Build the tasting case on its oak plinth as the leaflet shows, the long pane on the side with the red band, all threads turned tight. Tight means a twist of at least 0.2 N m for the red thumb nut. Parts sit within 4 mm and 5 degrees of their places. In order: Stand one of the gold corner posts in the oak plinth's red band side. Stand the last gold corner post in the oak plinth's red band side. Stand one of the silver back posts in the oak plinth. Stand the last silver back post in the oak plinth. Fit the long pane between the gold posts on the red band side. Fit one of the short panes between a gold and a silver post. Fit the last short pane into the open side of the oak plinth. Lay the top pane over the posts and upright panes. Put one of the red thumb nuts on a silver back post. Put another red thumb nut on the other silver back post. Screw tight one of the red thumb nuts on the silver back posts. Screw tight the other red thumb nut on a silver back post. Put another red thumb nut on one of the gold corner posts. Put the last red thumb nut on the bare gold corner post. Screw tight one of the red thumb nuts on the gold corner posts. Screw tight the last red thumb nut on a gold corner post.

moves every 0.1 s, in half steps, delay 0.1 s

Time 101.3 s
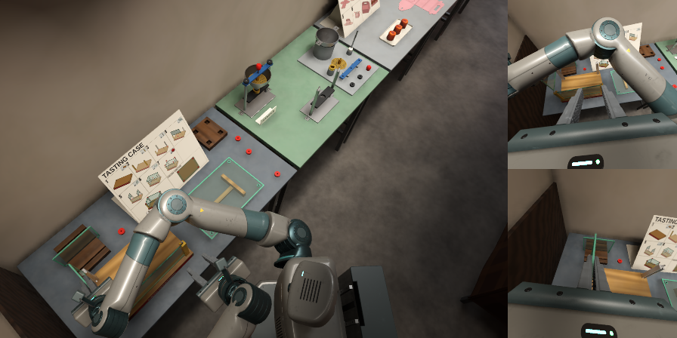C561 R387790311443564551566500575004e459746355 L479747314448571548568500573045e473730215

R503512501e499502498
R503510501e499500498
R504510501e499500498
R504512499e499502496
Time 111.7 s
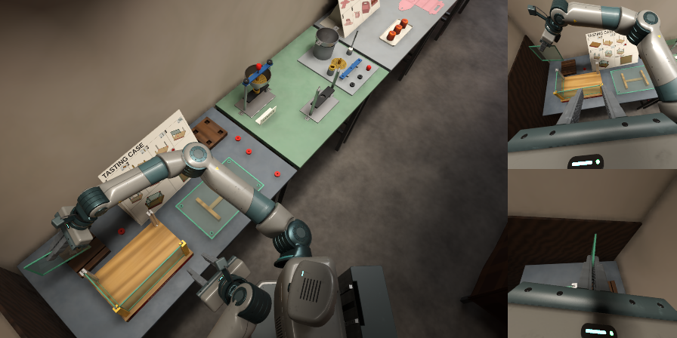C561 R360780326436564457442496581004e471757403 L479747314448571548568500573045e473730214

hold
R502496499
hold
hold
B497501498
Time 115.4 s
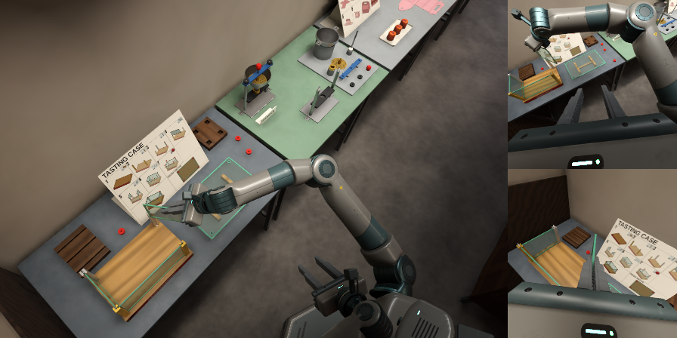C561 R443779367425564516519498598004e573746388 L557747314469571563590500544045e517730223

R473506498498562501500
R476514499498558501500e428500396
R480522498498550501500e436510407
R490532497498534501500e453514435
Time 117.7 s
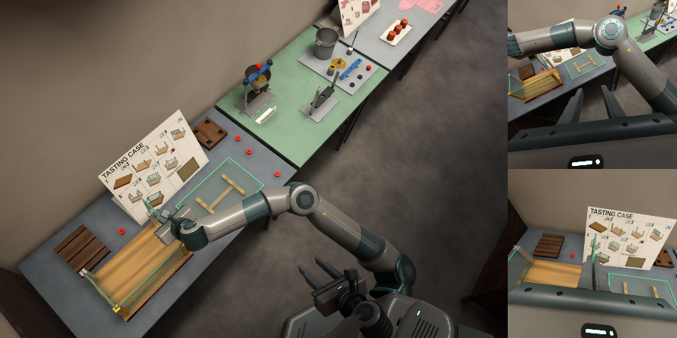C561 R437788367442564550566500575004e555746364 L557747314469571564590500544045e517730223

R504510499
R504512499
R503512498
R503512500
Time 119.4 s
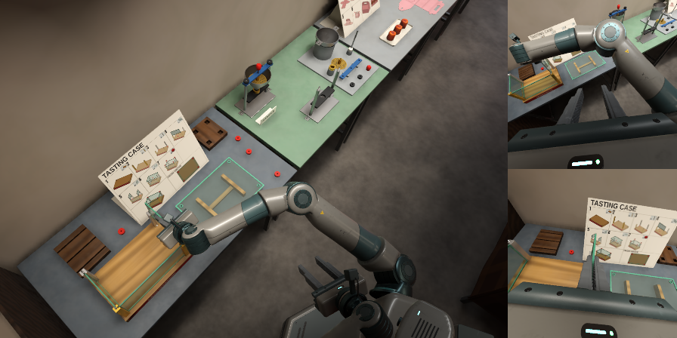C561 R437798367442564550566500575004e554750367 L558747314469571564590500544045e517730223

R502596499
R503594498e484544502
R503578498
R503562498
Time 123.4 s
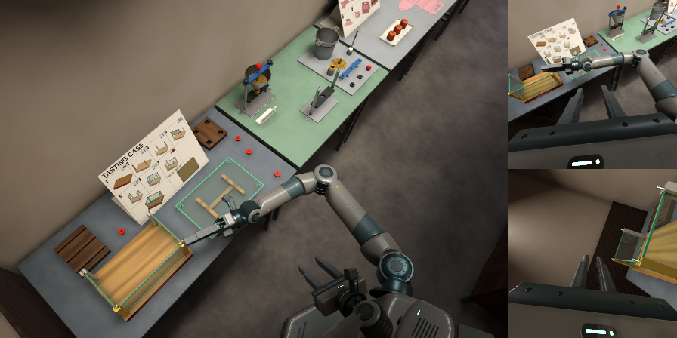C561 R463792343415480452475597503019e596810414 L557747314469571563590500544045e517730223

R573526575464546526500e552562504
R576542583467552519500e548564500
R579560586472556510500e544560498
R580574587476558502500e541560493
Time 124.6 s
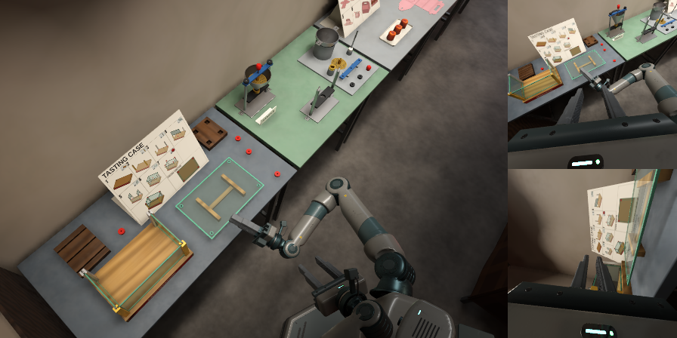C561 R503829380413477543474596498019e618836414 L558747314469571563590500544045e517730223

R570602536497538464500e505534483
R550586537498532468500e499526486
R519556536498522478500
R493530533
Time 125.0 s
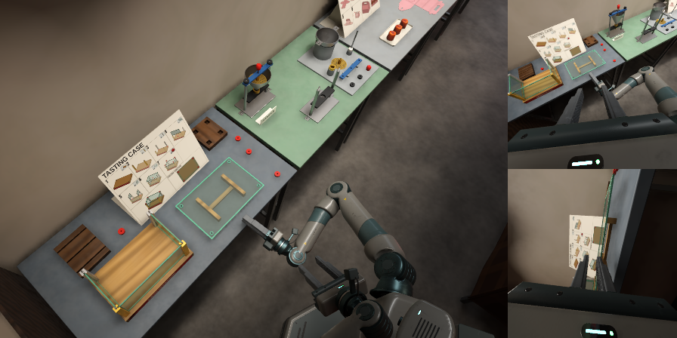C561 R515847387422496562495600501019e620841411 L558747314469571563590500544045e517730223

R484510525499506496500
R487502516
hold
R497496500
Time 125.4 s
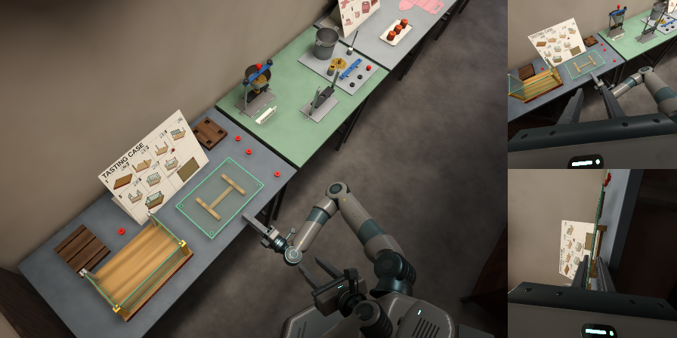C561 R514851392425500566500600500019e619841411 L557747314469571563590500544045e517730223

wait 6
R500498497
hold
hold
R486496508
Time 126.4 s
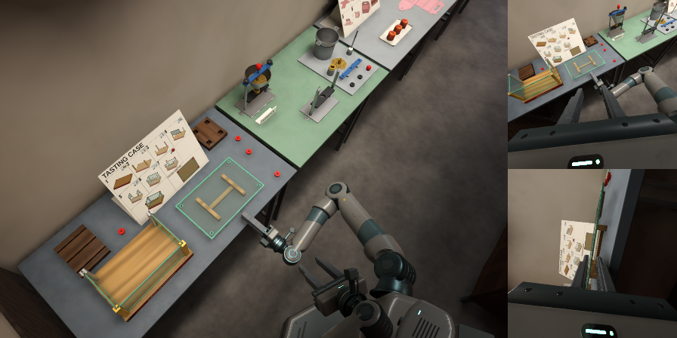C561 R513851393425500566500600500019e619841411 L557747314469571563590500544045e517730223

R475496520
R466494527
R466496527
R470496524
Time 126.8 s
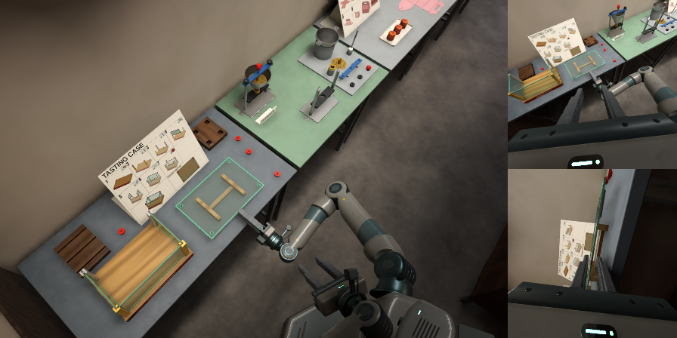C561 R509851396425500566500600500019e618841411 L557747314469571563590500544045e517730223

R475496520
hold
R494496505
hold
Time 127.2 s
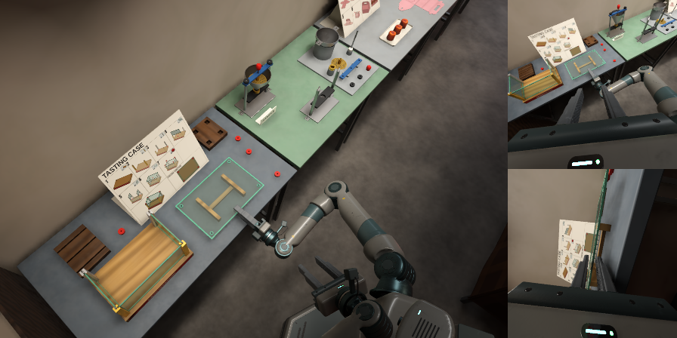C561 R505851400425500566500600500019e617840411 L557747314469571563590500544045e517730223

hold
R500498497500500500481
hold
hold
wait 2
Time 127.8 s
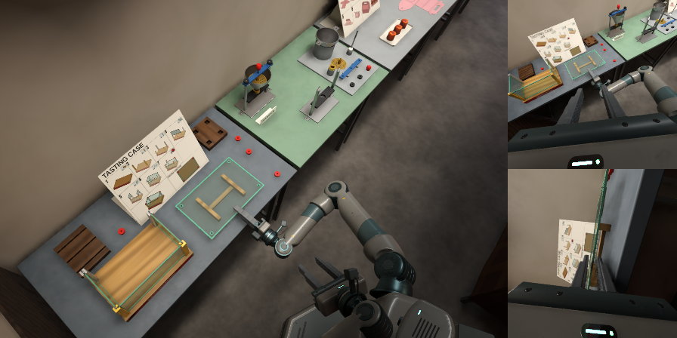C561 R505851400425500566500600500008e617840411 L557747314469571563590500544045e517730223

hold
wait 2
R499470496e492484506
R497440492e483474508
R486408483e467468506
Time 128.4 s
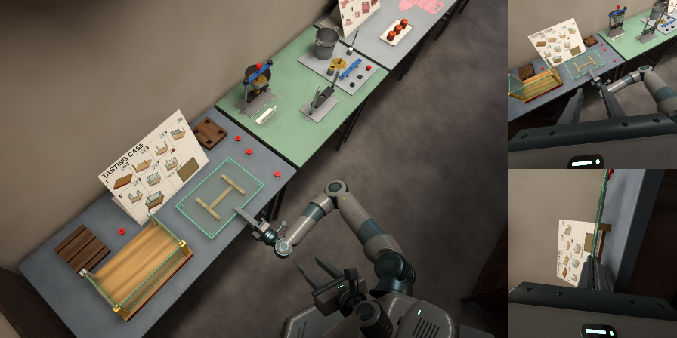C561 R505850399425502566501600499004e617839412 L557747315469571563590500544045e517730223

R476390470e452470500
R466382461
R459376456
R457376452502500503500
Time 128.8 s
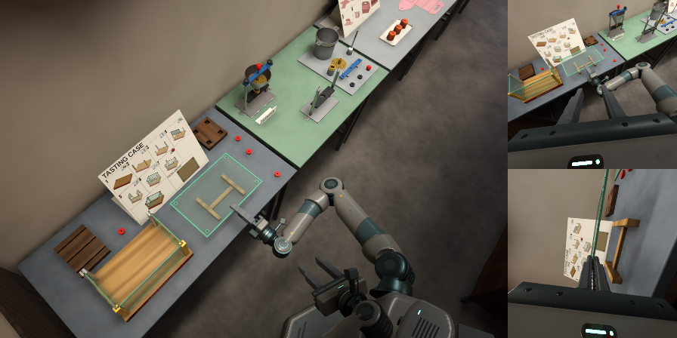C561 R500832395425502567502600499004e610834412 L557747314469571563590500544045e517730223

R457378450
R451386442501500502500e403462468
R441396432e395462458
R429412421e387464445
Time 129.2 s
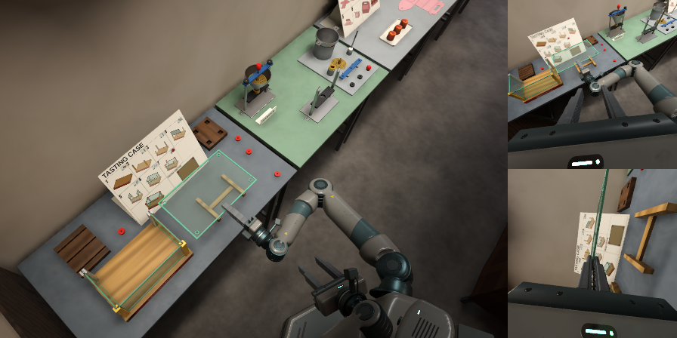C561 R492813387426503567503600498004e595828408 L557747314469571563590500544045e517730223

R420432413501498502500
R415454406
R413470403
R412482399
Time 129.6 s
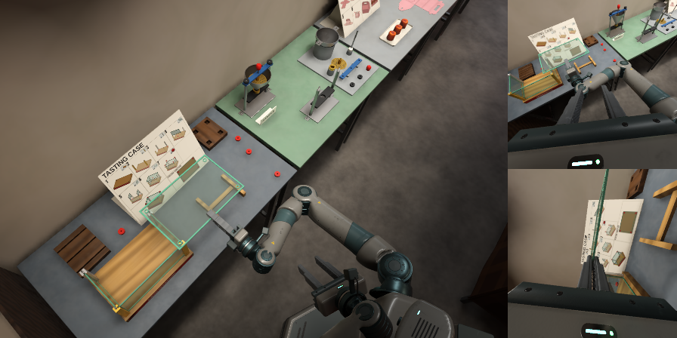C561 R478803373426504567503600498004e575823397 L557747314469571563590500544045e517730223

R412490399501498502500e410494403
R411494397e417490402
R410496400e423486400
R409496399501498502500e429486398
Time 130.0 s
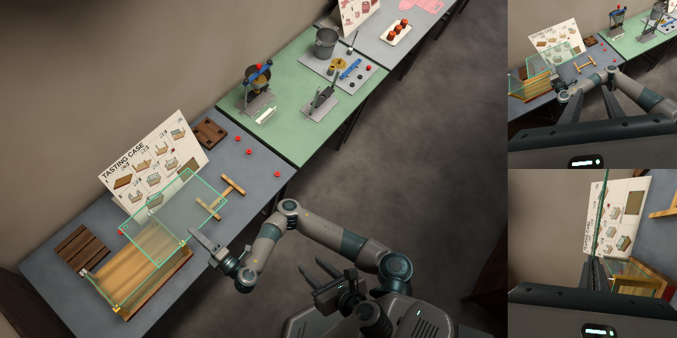C561 R463802356426504567504600497004e559822381 L557747314469571563590500544045e517730223

R410496400
R410498400500498500500
R411498402
R416496404
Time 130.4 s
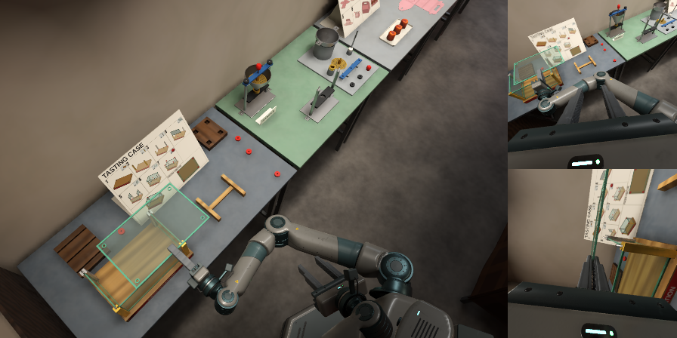C561 R447802340426505567504600497004e547819363 L557747314469571563590500544045e517730223

R422498411
R436508426
R451518445e478488428
R471530467e489502455
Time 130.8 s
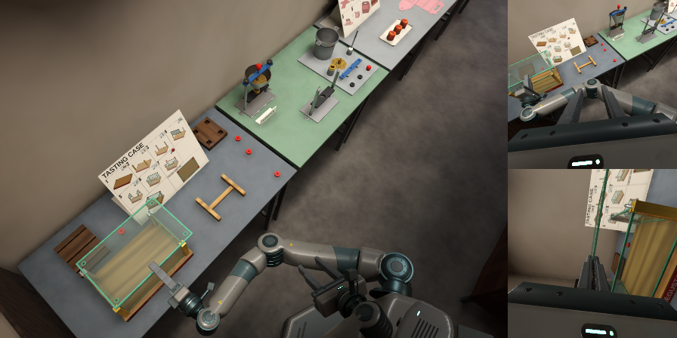C561 R434803325426506567505600497004e540816344 L557747314469571563590500544045e517729223

R486536486
R498530497
R502518499501500502500
R503504500
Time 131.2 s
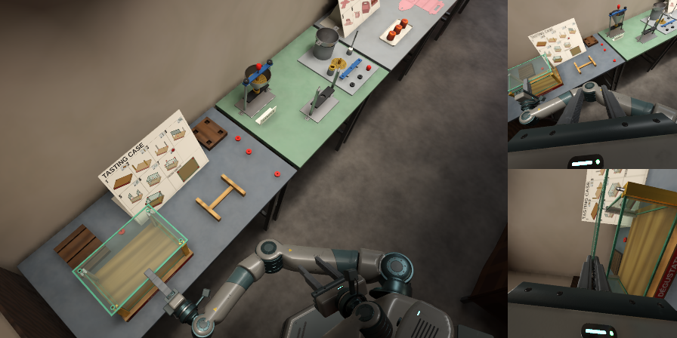C561 R430809322425506566505600497004e539817338 L557747314469571564590500544045e517730223

hold
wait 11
R504494502
hold
hold
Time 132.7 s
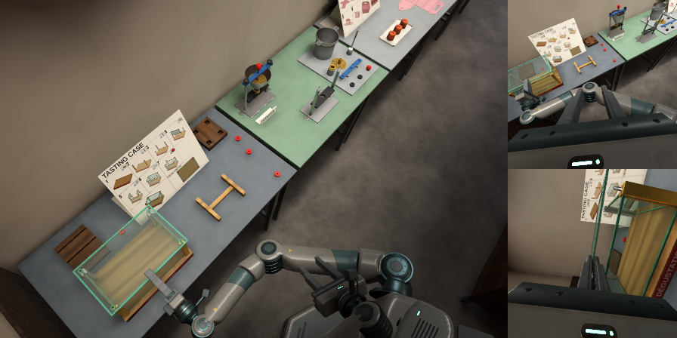C561 R430809322425506566505600496004e539818338 L557747314469571564590500544045e517730223

hold
R505500503502500506500
R507504505
R507512505
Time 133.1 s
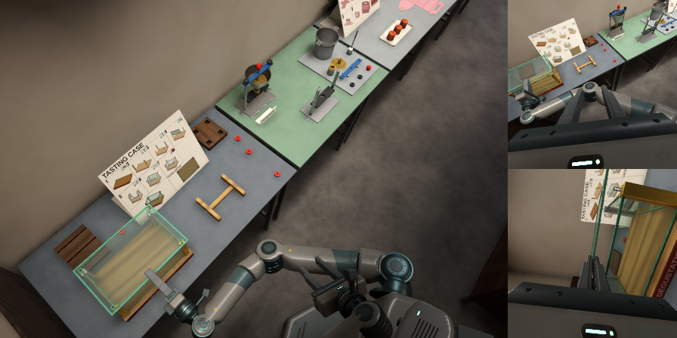C561 R431810322425505566504600496004e539818338 L557747314469571564590500544045e517730223

R505514503
R503516500
R503514500
R503510500
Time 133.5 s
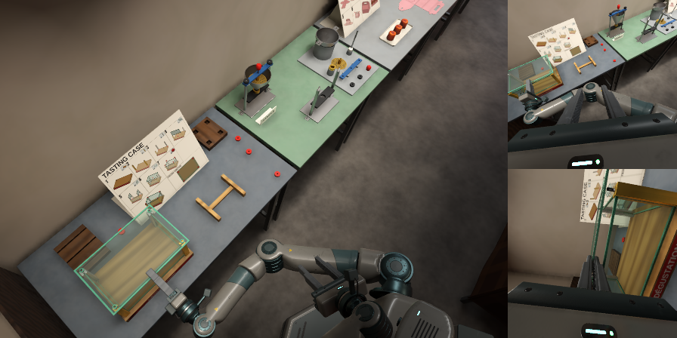C561 R431812323425503566502600497004e540820339 L557747314469571564590500544045e517730223

R503506500
R503504500
hold
hold
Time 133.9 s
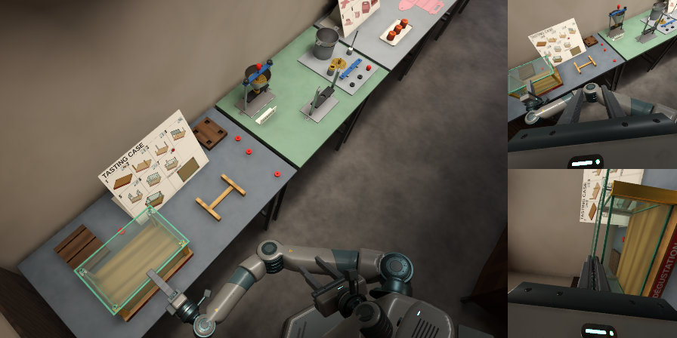C561 R431814323425502566500600497004e540822339 L557747314469571564590500544045e517730223

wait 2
R503486500502500499500
R503472500
R503468500
R502470499500500497500
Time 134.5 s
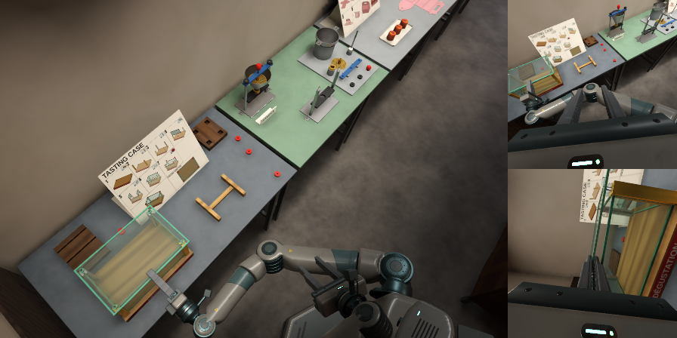C561 R431813323425503566501600497004e540821339 L557747314469571564590500544045e517730223

R503478498
hold
hold
hold
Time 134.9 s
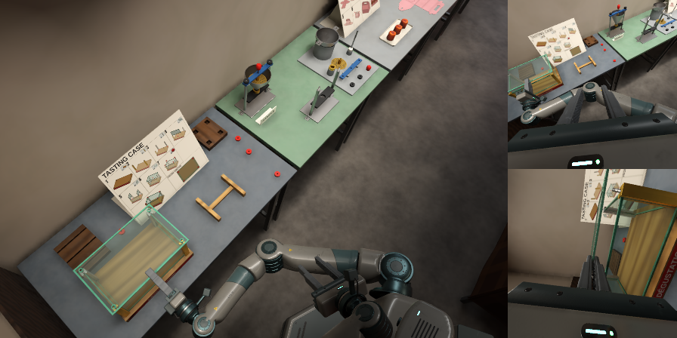C561 R431809323425506566504600496004e539819339 L557747314469571564590500544045e517730223

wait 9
R503502500
R500508500
R500514500
R502514499
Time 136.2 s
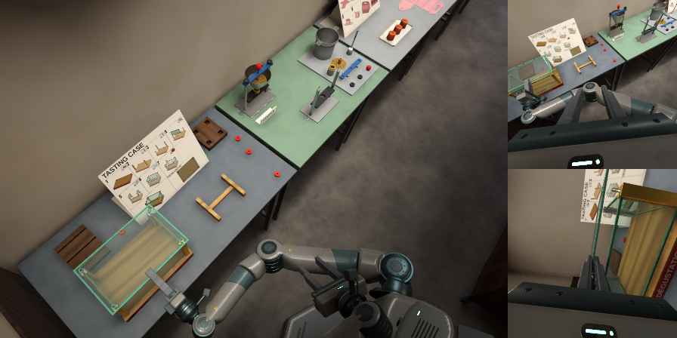C561 R431810323425505566504600496004e539819339 L557747314469571564590500544045e517730223

R503514500
R504512499
hold
R503502500
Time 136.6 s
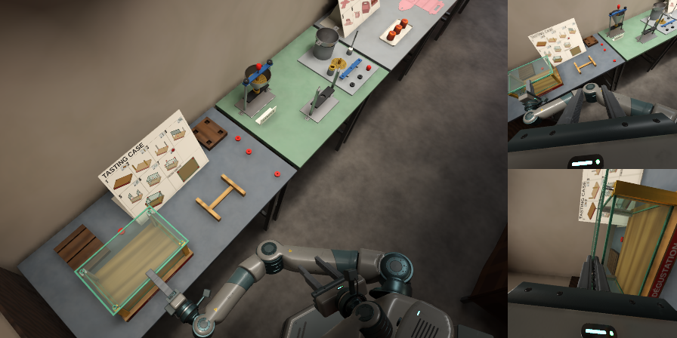C561 R431813323425505566504600496004e540821338 L557747314469571564590500544045e517730223

hold
hold
hold
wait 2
R503496500500500500510
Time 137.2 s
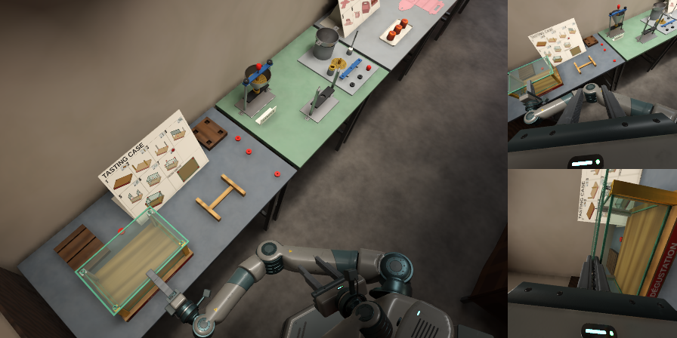C561 R431814323425505566504600496004e540822338 L557747314469571564590500544045e517730223

R503496500500500500505
hold
hold
R508498497501500502500
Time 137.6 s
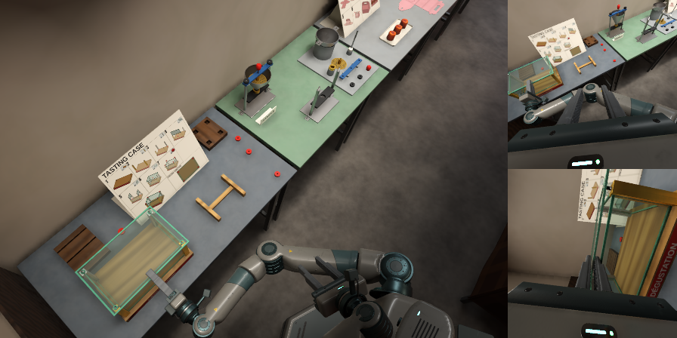C561 R431814323425506566504600496008e540821338 L557747314469571564590500544045e517730223

R515498490
R520500484
R520502484
R517508486
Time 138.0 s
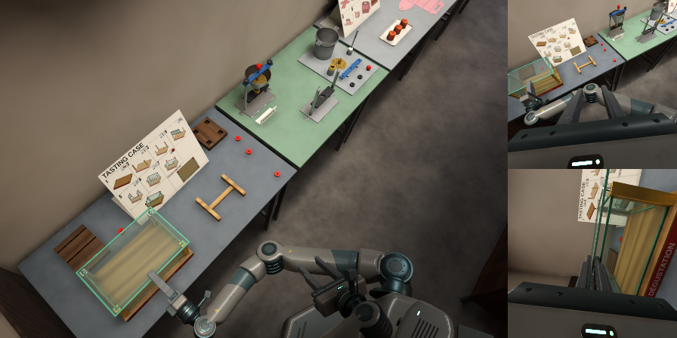C561 R432814322425505566504600496008e540822338 L557747314469571564590500544045e517730223

R513516490
R508514494
hold
hold
